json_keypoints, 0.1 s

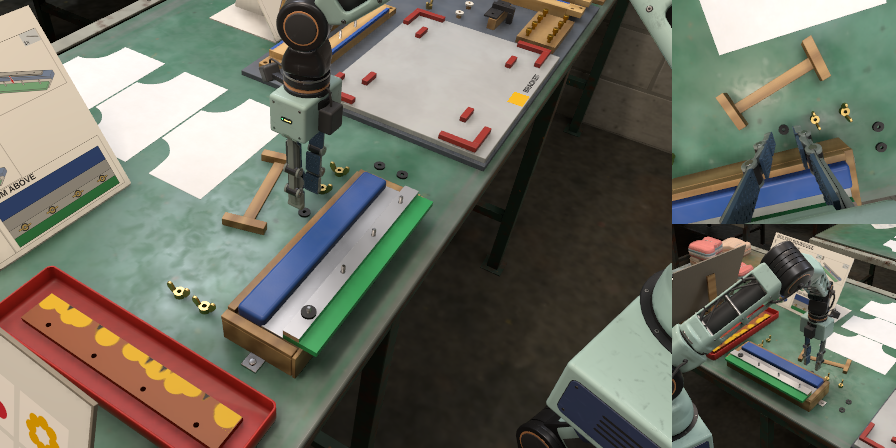R 574 103 874, -1 1 -100, 29 -96 -1, 34. Base. Camera 12 571 1520, 51 -49 -70, -65 -75 5
{"arm": {"points": [576.0, 102.1, 994.2, 566.4, 128.5, 874.5, 582.2, 77.0, 874.0]}, "base": [0.0, 0.0, 0.000]}

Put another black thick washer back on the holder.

{"arm": {"points": [574.3, 103.1, 982.4, 565.6, 129.3, 862.6, 581.6, 77.8, 862.3]}, "base": [-0.1, 0.1, 0.000]}
